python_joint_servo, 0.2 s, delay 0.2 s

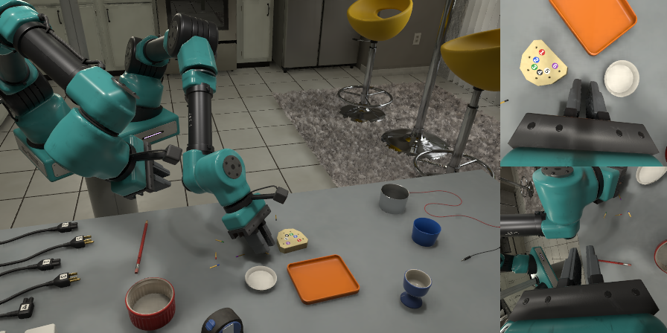R joints -1 46 64 25 76 -54, 720 -191 1017, -10 70 -71, 72 -45 -54, 12. L joints -20 70 73 -77 37 93, 846 -28 834, 54 15 -83, 26 -97 -1, 12. Camera 1306 -514 1451, -61 59 -53, 69 72 1
right.servo_j([-0.010, 0.811, 1.122, 0.440, 1.334, -0.945])
right.gripper.move(0.012)
left.servo_j([-0.347, 1.222, 1.277, -1.336, 0.645, 1.624])
left.gripper.move(0.012)

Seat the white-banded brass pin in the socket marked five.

right.servo_j([-0.010, 0.810, 1.123, 0.440, 1.333, -0.945])
left.servo_j([-0.332, 1.224, 1.274, -1.357, 0.639, 1.640])
